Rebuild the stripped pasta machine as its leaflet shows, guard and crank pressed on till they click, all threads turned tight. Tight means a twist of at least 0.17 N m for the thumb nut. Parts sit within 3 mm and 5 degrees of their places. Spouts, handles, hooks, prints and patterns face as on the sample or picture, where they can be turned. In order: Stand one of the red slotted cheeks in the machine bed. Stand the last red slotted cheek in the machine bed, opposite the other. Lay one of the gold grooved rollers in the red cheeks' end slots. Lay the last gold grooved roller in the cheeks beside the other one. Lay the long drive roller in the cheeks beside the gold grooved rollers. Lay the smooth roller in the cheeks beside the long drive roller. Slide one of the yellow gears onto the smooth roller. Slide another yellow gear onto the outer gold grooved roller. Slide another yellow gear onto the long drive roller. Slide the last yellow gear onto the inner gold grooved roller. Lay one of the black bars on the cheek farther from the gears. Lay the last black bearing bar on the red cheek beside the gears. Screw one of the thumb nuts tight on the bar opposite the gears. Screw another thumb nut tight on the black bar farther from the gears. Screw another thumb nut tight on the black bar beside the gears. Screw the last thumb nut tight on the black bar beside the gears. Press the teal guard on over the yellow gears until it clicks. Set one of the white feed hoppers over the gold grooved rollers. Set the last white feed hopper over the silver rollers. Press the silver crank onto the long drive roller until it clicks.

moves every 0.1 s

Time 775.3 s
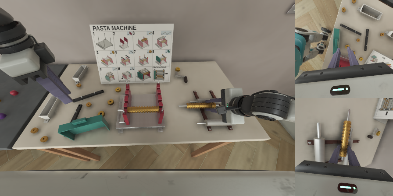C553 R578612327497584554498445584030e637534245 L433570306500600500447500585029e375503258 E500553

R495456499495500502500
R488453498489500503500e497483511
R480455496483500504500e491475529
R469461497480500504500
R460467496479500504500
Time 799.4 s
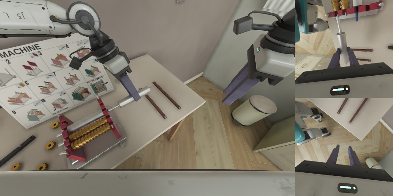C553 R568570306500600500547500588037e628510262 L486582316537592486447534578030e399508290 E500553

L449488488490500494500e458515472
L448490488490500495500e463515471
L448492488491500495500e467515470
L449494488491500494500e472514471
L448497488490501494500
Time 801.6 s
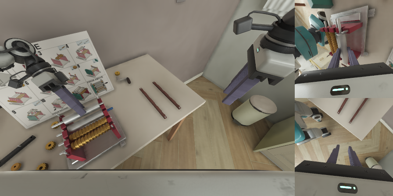C553 R568570306501600500547500588037e628510262 L436594305553575460457564563030e372527264 E500553

L500511500
L500509500
L500505500
hold
hold
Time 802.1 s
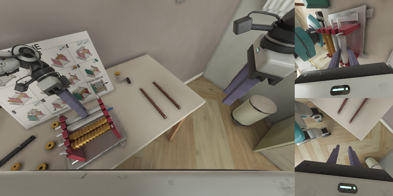C553 R568570306501600500547500588037e628510262 L436598305553575460457565563030e372528265 E500553

L500501499500500500510
L500501499500500500507
hold
hold
L501501499
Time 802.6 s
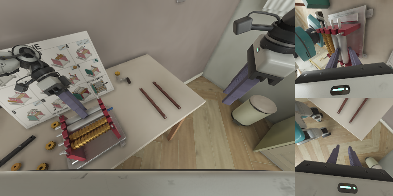C553 R568570306500600500547500588037e628510262 L436598305553574460457565563037e372528265 E500553

hold
hold
hold
hold
L496496503
L492489507501500501514
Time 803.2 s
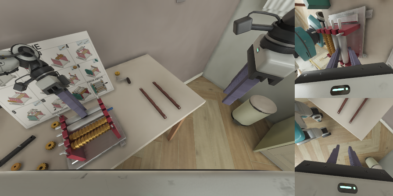C553 R568570306500600500547500588037e628510262 L435597306553575460457565563037e372528265 E500553

L488476513501499502500
L488466517501497503500
L501467525502492509500
L516475532503487515500
L529488535505483519500e517476520
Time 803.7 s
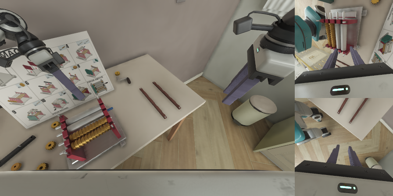C553 R568570306501600500547500588037e628510262 L436582319545584470438553557051e375521269 E500553

L536500535506480520500e522474523
L537507534507479519500
L537510534509478518500
L536511536510477516500
L533511538511477515500
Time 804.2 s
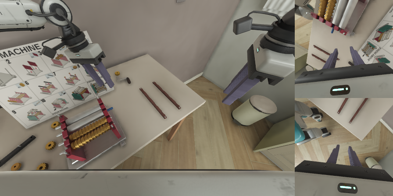C553 R568570306501600500547500588037e628510262 L456586338519598497406519530051e391509284 E500553

L528513542512477514500
L524513546514476513500
L517513549515476512500
L509513551516477511500e550496519
L499513552517478509500e542506517
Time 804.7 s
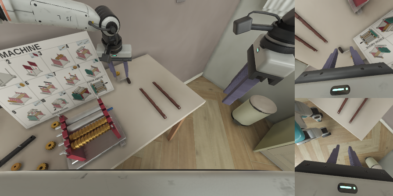C553 R568570306501600500547500588037e627510262 L466593364491596525401493488051e418503297 E500553

L490512553519478508500e532517515
L480512552520478508500e523525513
L473511549521478507500e517529512
L470513546521480505500e512532510
L469517542521482505500e512537509
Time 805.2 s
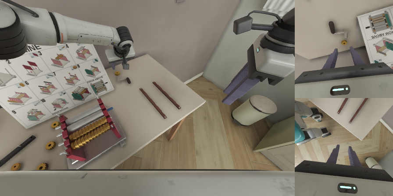C553 R568570306501600500547500588037e628510262 L454599390465580549415494448051e431516304 E500553

L474523532517486504500e512537507
L482525522511491502500e509534504
L488522512506496501500e505526503
L494516504503499501500e500516501
L497509501
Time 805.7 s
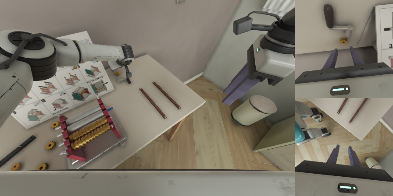C553 R568570306501600500547500588037e628511262 L448610399456571556421500438051e435532306 E500553

hold
hold
hold
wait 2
L498505501
L497511501
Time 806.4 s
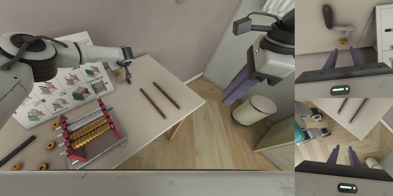C553 R568571306500600500547500588037e628511262 L447611399456570556421500438051e435533306 E500553

L498516501
L499517501
L499515500
L500510500
L500505500
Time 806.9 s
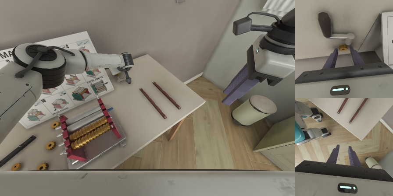C553 R568571306501600500547500588037e628511262 L446619399456571556421500438051e437539306 E500553

hold
hold
L500500500500500500460
L500500500500500500460
L500500500500500500460
L501500500500500500460
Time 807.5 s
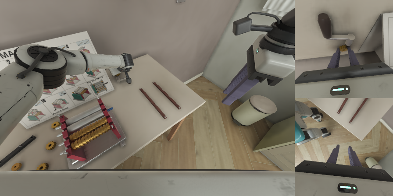C553 R568571306500600500547500588037e628511262 L446619399456570556421500438031e437539306 E500553

hold
hold
hold
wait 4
L500492500
L500482499
